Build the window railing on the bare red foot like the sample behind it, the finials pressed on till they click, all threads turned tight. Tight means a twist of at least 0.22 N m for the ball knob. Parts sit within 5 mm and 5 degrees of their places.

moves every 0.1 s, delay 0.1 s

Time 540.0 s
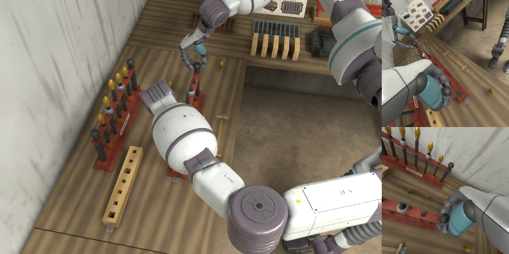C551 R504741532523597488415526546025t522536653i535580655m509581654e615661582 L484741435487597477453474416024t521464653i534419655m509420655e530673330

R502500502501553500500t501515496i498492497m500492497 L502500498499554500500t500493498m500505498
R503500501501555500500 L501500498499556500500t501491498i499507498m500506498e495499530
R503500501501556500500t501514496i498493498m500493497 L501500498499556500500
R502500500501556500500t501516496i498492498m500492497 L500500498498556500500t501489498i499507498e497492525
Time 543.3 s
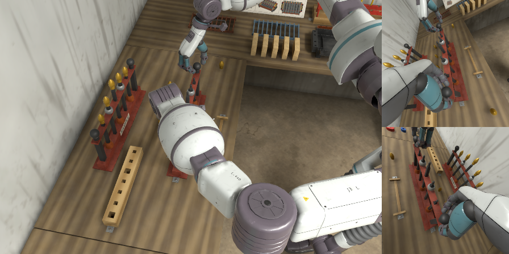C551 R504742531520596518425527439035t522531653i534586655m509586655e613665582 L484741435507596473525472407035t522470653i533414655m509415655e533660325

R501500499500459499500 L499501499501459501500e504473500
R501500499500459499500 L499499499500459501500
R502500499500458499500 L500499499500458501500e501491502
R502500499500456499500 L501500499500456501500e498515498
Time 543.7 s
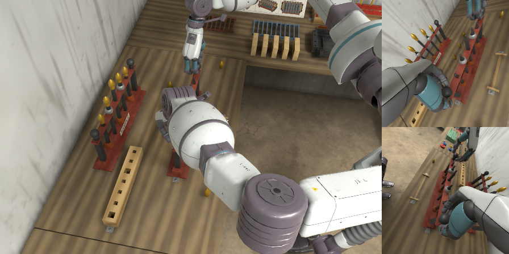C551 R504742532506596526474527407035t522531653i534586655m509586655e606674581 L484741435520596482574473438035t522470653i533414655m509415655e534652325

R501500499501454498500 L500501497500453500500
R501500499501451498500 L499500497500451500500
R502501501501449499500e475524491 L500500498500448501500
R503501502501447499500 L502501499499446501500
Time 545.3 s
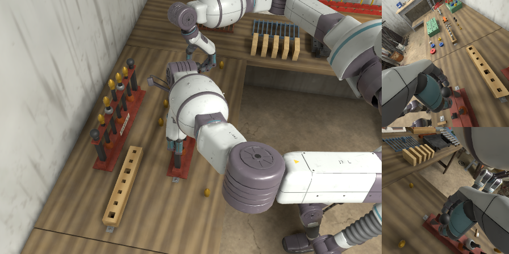C551 R504741531474597502597526498035t522531653i534586655m509586655e589691575 L485741435500597525502475597035t522470653i533414655m509415655e528658348

R500500501t500504500i500495500m500495500 Lt500495500i500506500m500505500
Ri500495500 L501501500500500499500t500495500
Ri500499500m500496500 Lt500497499i500502499m500502499
R500500500499501500500t500504499i500496499m500497499 L500500501500502500500t501486496i499507498m499507497
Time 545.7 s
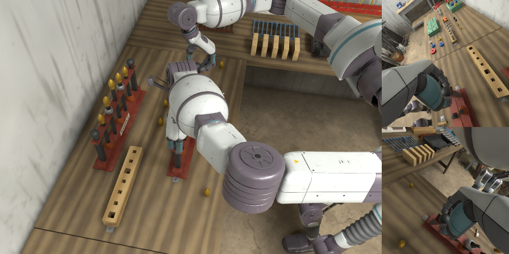C551 R504741531474597502597526498029t522533653i534583655m509582655e589691575 L485741435501597525502475597028t522467653i534418655m509418655e528659348

R500500500499510500500t502522494i498487497m499489496 L500500501500511500500t502475492i498512496m499512495
R500500499500523500500t504537486i497479493m499482492 L499499500500522500500t503471490i498515495m499514494
R499500499500538501500t505539484i497479492m499481491 L499499500500537500500e503490486
R499500498500549501500t505536486i497480493m499482492e512490506 L498499500500549500500
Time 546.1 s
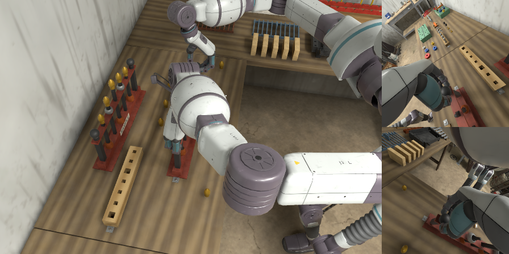C551 R504742531475596510591526468024t521536652i534580654m509580654e590690575 L485742435509597524532475591024t523463652i534419654m508420654e529657345

R499499498499554500500t504532489i498482495m499484494 L498499500500555500500t501474491
R498499499499556500500t504529490i498484495m500485494 L498499500501556500500t501475492e506494471
R498500499499556500500t503524492i498486496m500488495 L499499501501557500500t501476492i498514496m500512495
R498500500499556500500t503519495i498489497m500490497 L499499501501556501500t501478492i498513496m500511495e506501472
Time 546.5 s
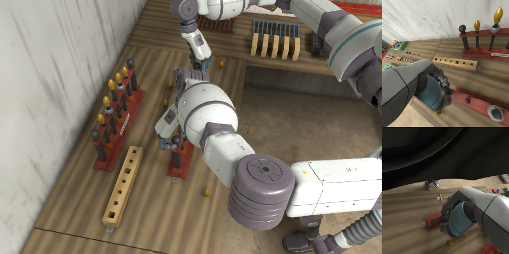C551 R504742531490596526540527412024t521536653i534580655m509580654e597684579 L485742435525596509588473539024t522463652i534419654m508420654e531655334

R498500501499554501500t502513497i498492498m500493498 L499499501501554501500t501479494i498512497m500510496
R498500501499552501500t502510498i499494498m500495498 L499499502501552500500t500481494i498511497e505505478
R498500502499550501500t502508498i499495498m500495498 L500499502501550500500t500480494e505501482
R498500502499547502500i499495499 L500499502501547500500
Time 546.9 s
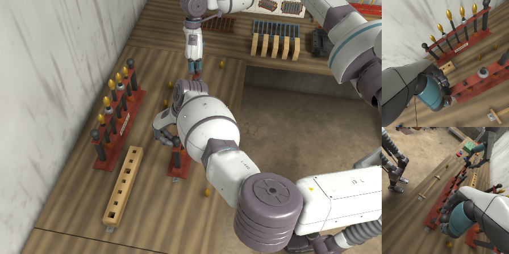C551 R504742531508596527476528407026t521535653i534580655m509581654e605676581 L485742435526596491593473475024t522464652i533419654m509420654e533656327

R499500502499545502500t502511497i498494498 L500499501501545500500e502512488
R499500502499544502500t502517496i498490498m500492497 L500499501501544499500
R499500502499543501500t502521494i498488496m499490496e515481501 L500499502501543499500
R500500502500543501500t502522494m499489496 L500499502501543499500
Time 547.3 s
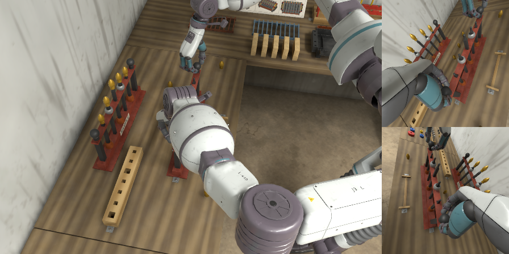C551 R504742532523596515419527448025t522535653i534580655m509581654e614663582 L485742435514596476551473418024t522464652i533419654m509420654e533662323

R500500502500543501500t503521494 L501499501501543499500e497516505
R500500502500543501500i498489497 L502499501501543499500e496512510
R500500502500544501500 L502499501501544499500t500479493i499512496
R500500502500544501500 L502499501500545499500e495517517
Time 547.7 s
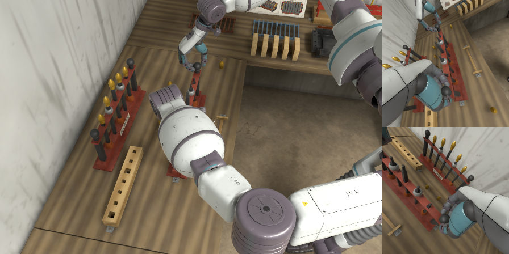C551 R504742532527596498404527506025t522535653i534580655m508580654e616660582 L485742435498596474492473404024t522464652i533419654m509420654e531670327

R501500502500546501500 L502499501500546499500
R501500502501549501500 L502499501500549499500t500476492i498513496m500512495e494511526
R502500501501551500500t502519495m500491497 L502499500500551499500t500474491i498514496
R502500501501553500500 L502499500499554499500m499513495e495504530
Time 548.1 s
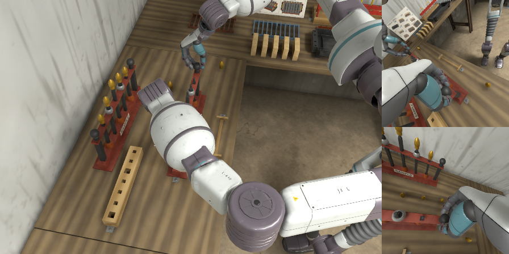C551 R504742532519597482431526567025t522535653i534581655m508580654e612665582 L484742435481597482431474432024t522463652i534419654m509420654e529675336

R502500501501555500500 L502499499499556499500
R503500501501556500500t502518495i498489497 L502499499499556499500e496496528
R503500500500556499500t502516496i498490497m500491497 L502499499499556500500t500476492m500512495
R503500499500556499500m500492497e470537490 L501499498498556500500e498491521
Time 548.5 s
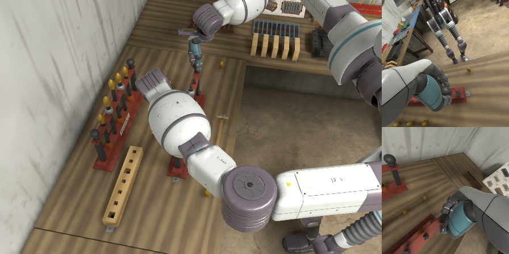C551 R504742532498596474501526596025t521535653i534581655m508580655e602679580 L484742435474596502404474504023t522463652i534419654m508420654e528675346

R502500499501548498500t502515496i499491497 L501499498498556500500t500477492i498513496m500511495
R501500499501527498500t502515496m500493497 L500499498499556500500t500478493i498512496m500511496e499487510
Ri499492498 L500499498499548500500
Ri498491498 L501499499498527500500
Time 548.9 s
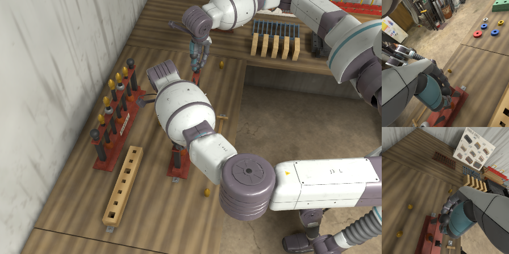C551 R504742532488597477543526586025t521535653i534580654m509580654e596687578 L484742435481596519430474566024t522463652i534419654m509419654e527672350

Rt503516496m500492497
hold
hold
Rt502514496m500493497
Ri498492498m500493498
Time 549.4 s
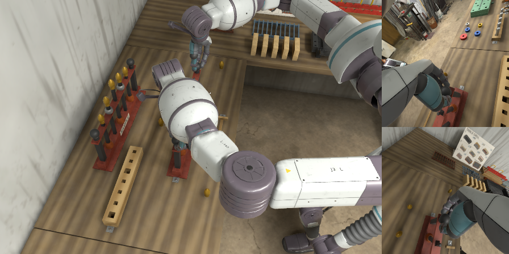C551 R504742532488597477543526587025t521535653i534581655m509581655e595688578 L485742435484597520440475576024t522463652i534419654m509419654e527670350

Rt502514497 L501498500
Rt502515496i499491497
Rm500492497
Rm500493497
hold
Rt502514497i498492498 Lt500481494i498511497m500510496
Rt501506499i499497499m500497499 Lt500492498i499505499m500504499
R500499499t500499500i500501500m500500501 L500497500t500501500i500499500m499500500
R500500499501491500500m500501500 L501497500500491500500m500499500
R499500500501479500500t500499500 L501498501500479500500e500503500
R499500500500464500500t500499500i500501500m500501499 L501500501500464500500t500501500i500500499m500499500
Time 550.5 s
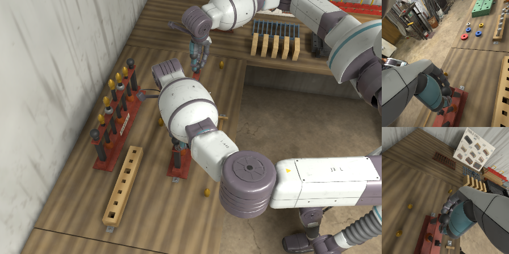C551 R504742531491597477535525590029t522533653i534582655m509582655e596686578 L485741435482597518433474570028t521465652i534417654m509417655e527671350

R498499500500452500500t500498500i500502500m500502500 L501500502500452500500t500501500i500499500m500499500e500509496
R498499500500445500500i500502500m500503500 L500501502500445500500t500501500i500499500m500498500
R498499500500444501500m500502500 L500500502501444500500m500499499e502507483
R498499499499445501500i500502500m500502500 L499501501501445499500t500501500m500499500
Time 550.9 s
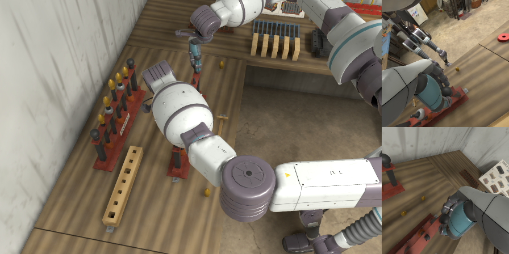C551 R504742532510597477468525592033t522531653i534584655m509584655e606674581 L485741436474597501404474510030t521466652i534416654m509416655e527675347

R498499499499446501500 L499499501501446500500t500502500m500499500e503502476
R499500499499448501500 L499501501501448500500
R499499499499451501500i499500500e517479501 L498500501501451500500e505497472
R499499499499454501500 L498501501502453500500t500501501
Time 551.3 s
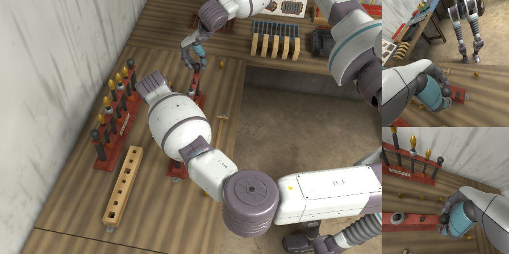C551 R504742531524597490413526543034t522531653i534586655m509586655e614662582 L485741436480596482425473440033t521468652i534415654m509415655e529675337

R499499499499456501500 L498500501502455501500e506491473
R499500499499457500500 L498501500501457501500e506481477
R499499498499457500500 L498499499501457501500e506476479
R500500498499457500500 L498500499501457500500e506476482
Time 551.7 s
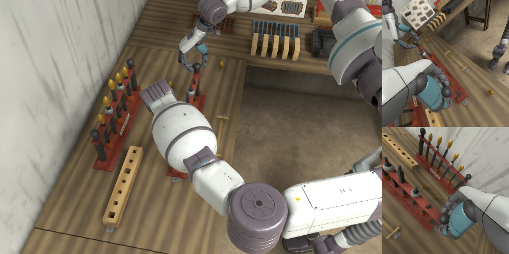C551 R504742531526596507405527481034t522531653i534585655m509586655e616661582 L484741435494596473478473406033t521469653i534415654m509415655e531668328

R501500498499457500500 L498501499501457501500
R500500499499458499500 L498500499501458501500
R501500499500459499500 L499500498501459501500e505473495
R501500498500459499500 L499500498500459501500
